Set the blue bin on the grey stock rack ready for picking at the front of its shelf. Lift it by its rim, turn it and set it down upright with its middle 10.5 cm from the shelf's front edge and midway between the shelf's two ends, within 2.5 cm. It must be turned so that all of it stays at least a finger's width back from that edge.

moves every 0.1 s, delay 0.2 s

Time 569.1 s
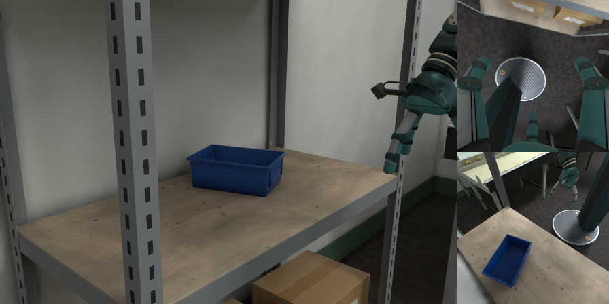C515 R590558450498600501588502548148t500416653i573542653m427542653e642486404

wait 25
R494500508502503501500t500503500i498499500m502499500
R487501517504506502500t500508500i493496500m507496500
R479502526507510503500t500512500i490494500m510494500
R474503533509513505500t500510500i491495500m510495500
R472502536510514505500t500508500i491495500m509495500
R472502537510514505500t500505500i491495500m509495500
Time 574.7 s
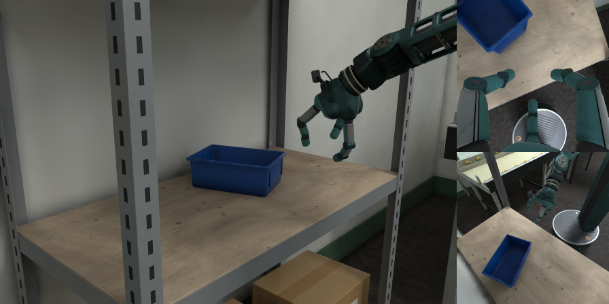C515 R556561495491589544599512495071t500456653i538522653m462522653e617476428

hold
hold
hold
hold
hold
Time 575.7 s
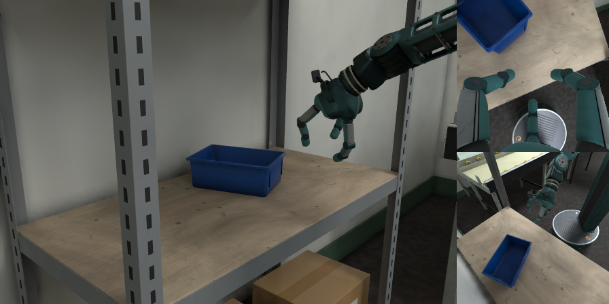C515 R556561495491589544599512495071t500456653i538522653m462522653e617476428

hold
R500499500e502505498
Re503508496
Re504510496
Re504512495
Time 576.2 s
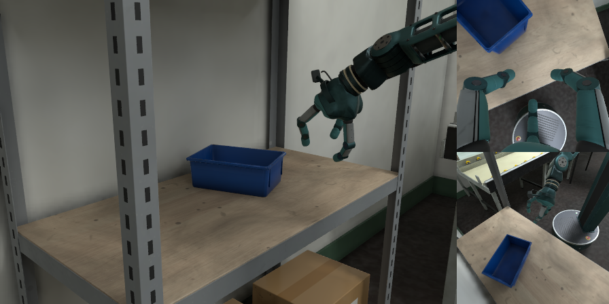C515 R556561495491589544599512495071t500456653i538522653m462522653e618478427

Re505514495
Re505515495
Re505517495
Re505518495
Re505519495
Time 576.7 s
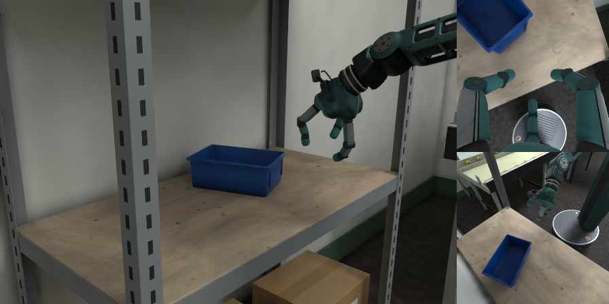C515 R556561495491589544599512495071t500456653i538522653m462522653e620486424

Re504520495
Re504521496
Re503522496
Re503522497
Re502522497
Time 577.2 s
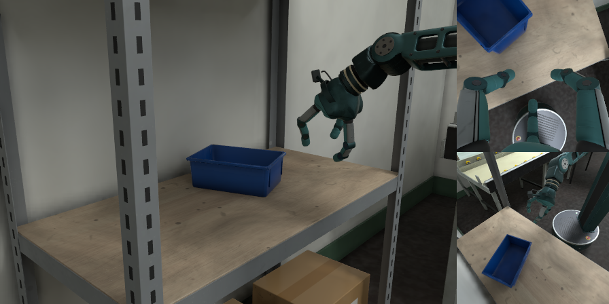C515 R556561495491589544599512495071t500456653i538522653m462522653e623497422

Re502521498
Re501520499
Re500520499
Re500520500
Re499520500
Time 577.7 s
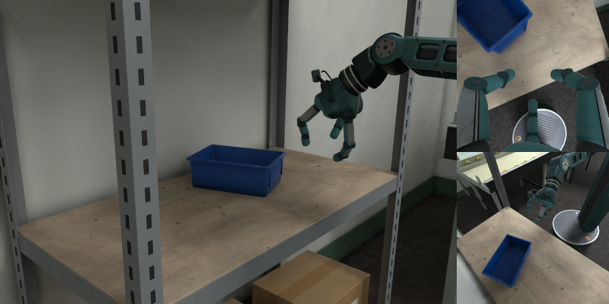C515 R556561495491589544599512495071t500456653i538522653m462522653e624508421

Re499520501
Re498520501
Re498520502
Re497519502
Re497518503
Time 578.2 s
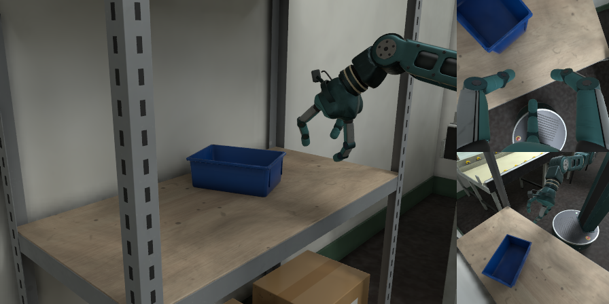C515 R556561495491589544599512495071t500456653i538522653m462522653e624520421

Re497518503
Re497518503
Re496518504
R500500500500501500500e496518504
Re495518505
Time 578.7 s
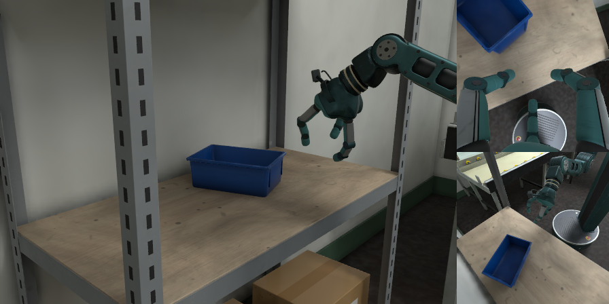C515 R556561495491589544599512496071t500456653i538522653m462522653e623528422

Re495518505
Re495516505
Re496512505
Re497509504
Re497508503
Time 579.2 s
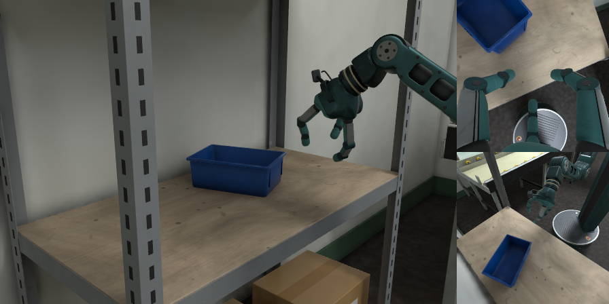C515 R556561495491589544599512495071t500456653i538522653m462522653e620537424

R500501500e498507503
Re498506503
hold
hold
Re499502501
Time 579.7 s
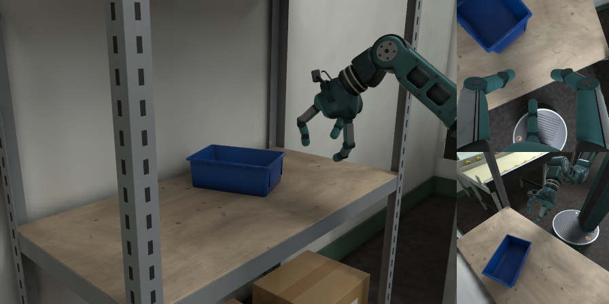C515 R556561495491589544599512495071t500456653i538522653m462522653e619542426

hold
hold
hold
hold
hold
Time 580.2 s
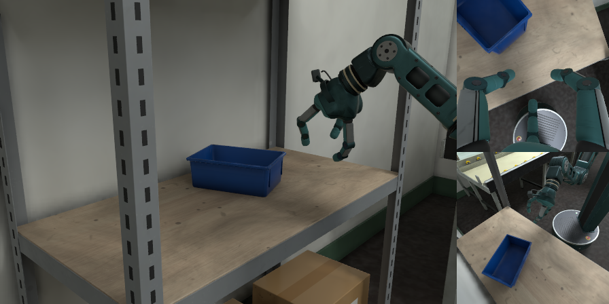C515 R556560495491589544599512495071t500456653i538522653m462522653e618543426

hold
hold
hold
hold
hold
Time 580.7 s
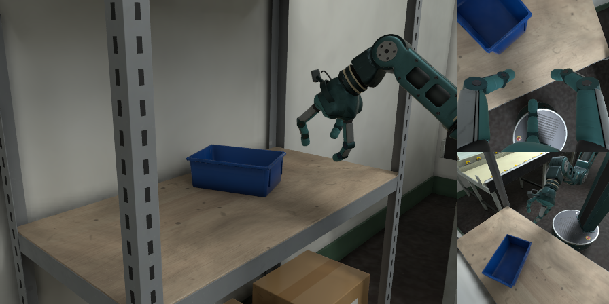C515 R556561495491589544599512495071t500456653i538522653m462522653e618543426

hold
hold
hold
hold
hold
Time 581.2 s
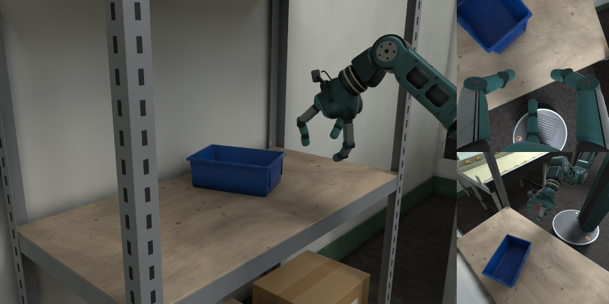C515 R556561495491589544599512495071t500456653i538522653m462522653e618543426

hold
hold
hold
hold
hold
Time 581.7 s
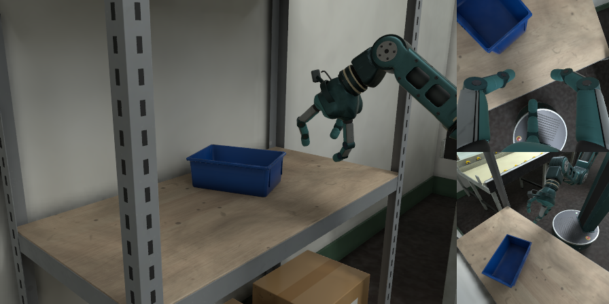C515 R556561495491589544599512495071t500456653i538522653m462522653e618543426

R493502506500502500500t500503500i498499500m502499500
R485504514501506501500t500508500i493496500m507496500
R476507521501510502500t500512500i489494500m511494500
R470510525502512503500t500503499i497498499m503498499
R468511526503513503500t500511497i487492496m513492496
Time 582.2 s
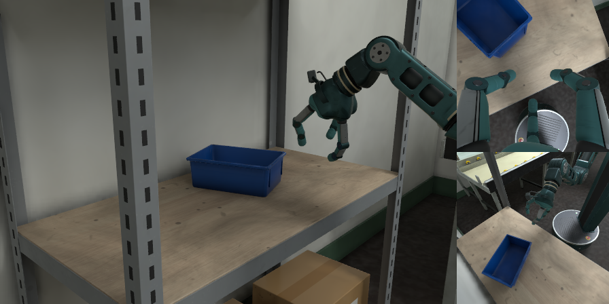C515 R552562499493589545598513489062t500462653i534520653m466520653e614540429

R470511525503514503500t500504500i497498500m503498500
R475510521502513503500t500506499i492496498m508496498
R481509515502510502500t500513496i484491494m516491494
R488506510502507502500t500499501i502501501m498501501
R494503505501504502500
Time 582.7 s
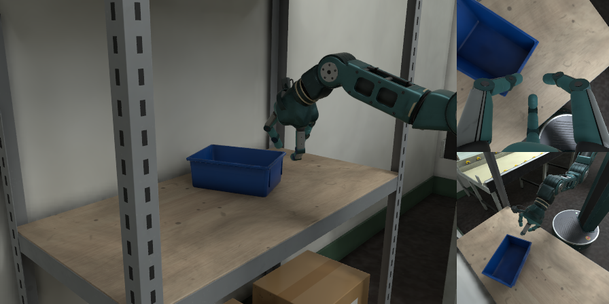C515 R536568512501587549592518466038t500472651i523513651m477513651e601529436

R497501502
hold
hold
hold
hold
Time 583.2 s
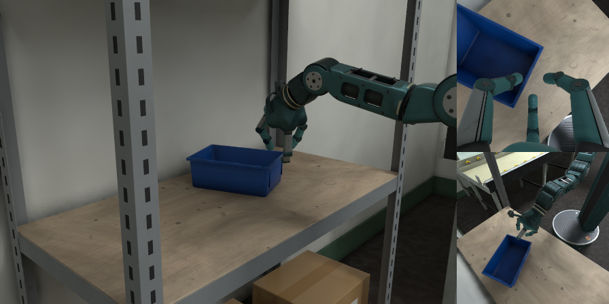C515 R534569514502587550590520461043t500470653i526515652m474515652e599528436

hold
hold
hold
hold
hold
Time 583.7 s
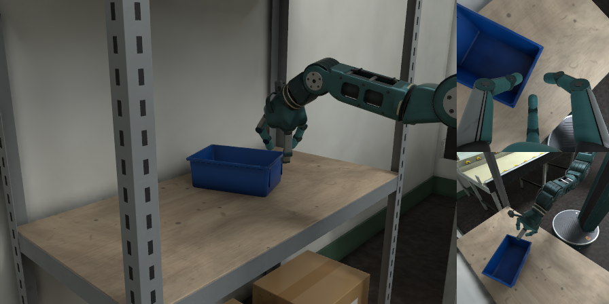C515 R534569514502587550590520461044t500470653i526515652m474515652e599528436

hold
hold
hold
hold
hold
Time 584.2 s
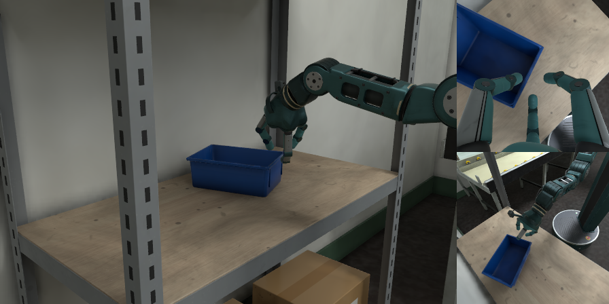C515 R534569514502587550590520461044t500470653i526515652m474515652e599528436

hold
hold
hold
hold
hold
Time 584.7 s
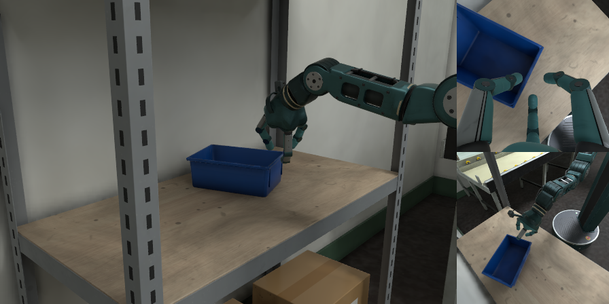C515 R534569514502587550590520461044t500470653i526515652m474515652e599528436

hold
R499504501
R498509503
R498514505
R497517506
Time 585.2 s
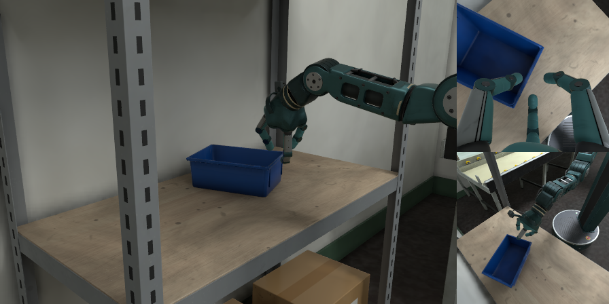C515 R534570514502587550590520461044t500470653i526515652m474515652e599527437

R496519506
R497519505
R498516505
R498513504
R498509503
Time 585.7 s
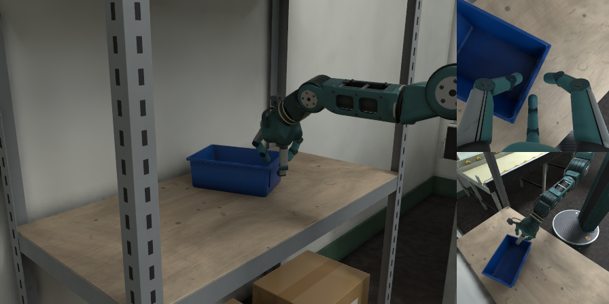C515 R532579517502587550590520461044t500470653i526515652m474515652e597524439

R500506501
hold
R500500500
hold
hold
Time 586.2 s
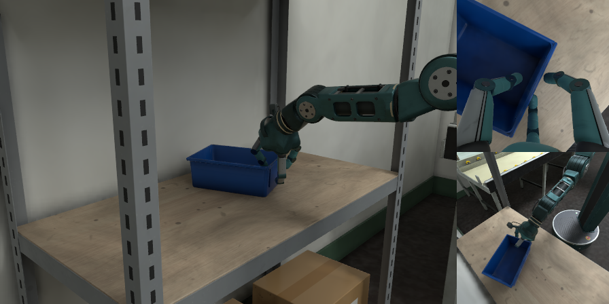C515 R531584518502587550590520461044t500470653i526515652m474515652e595521441

hold
hold
hold
hold
hold
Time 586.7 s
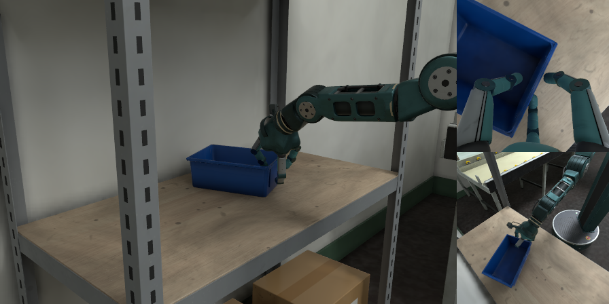C515 R531583518502587550590520461044t500470653i526515652m474515652e595521441

hold
hold
hold
hold
hold
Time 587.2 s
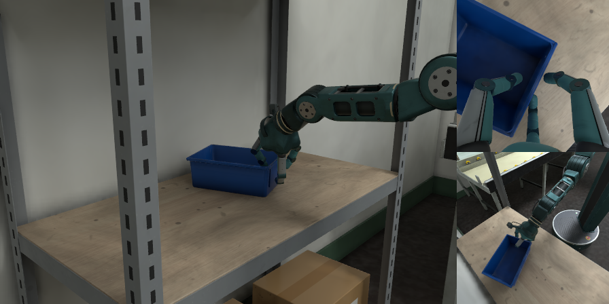C515 R531583518502587550590520461044t500470653i526515652m474515652e595521441

Rt500502500i499499500m501499500
Rt500505500i496498500m504498500
Rt500505500
Rt500505500i496498500m504498500
Rt500505500i496498500m504498500
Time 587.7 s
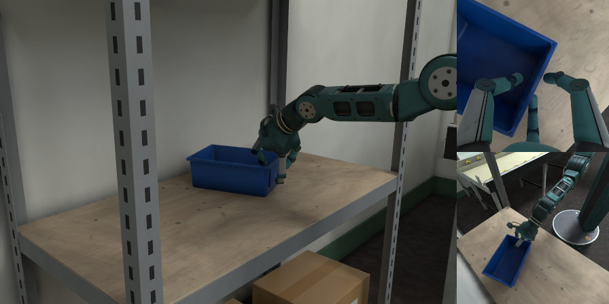C515 R531583518502587550590520461039t500473653i524514652m476514652e595521441

Rt500505500i496498500m504498500
Rt500505500i496498500m504498500
Rt500505500i496498500m504498500
Rt500505500i496498500m504498500
Rt500505500i496498500m504498500
